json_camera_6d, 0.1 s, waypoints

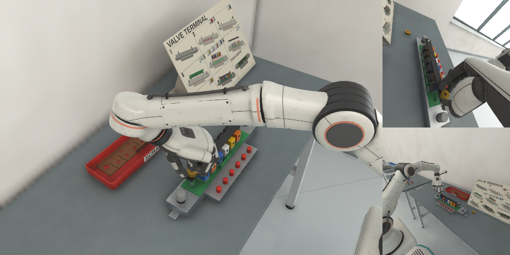R -1 112 990, 1 71 71, 96 -20 19, 20, tips 12 45 175, 35 83 177, 9 90 179, -15 61 80, -31 60 73. Base. Camera 1695, -1 -72 -69
{"arm": {"position": [-0.001, 0.112, 0.990], "rotation": [-0.275, -0.678, 0.682, 0.961, -0.198, 0.191], "gripper": 0.020, "thumb": [0.012, 0.045, 0.175], "index": [0.035, 0.083, 0.177], "middle": [0.009, 0.090, 0.179], "ring": [-0.015, 0.061, 0.080], "little": [-0.031, 0.060, 0.073]}, "base": [0.000, 0.000, 0.000]}

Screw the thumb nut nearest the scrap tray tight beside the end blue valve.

{"arm": {"position": [0.001, 0.116, 0.988], "rotation": [-0.269, -0.672, 0.690, 0.963, -0.193, 0.187], "gripper": 0.024, "thumb": [0.013, 0.044, 0.175], "index": [0.034, 0.086, 0.177], "middle": [0.009, 0.092, 0.178], "ring": [-0.015, 0.062, 0.079], "little": [-0.030, 0.059, 0.073]}, "base": [0.000, 0.000, 0.000]}
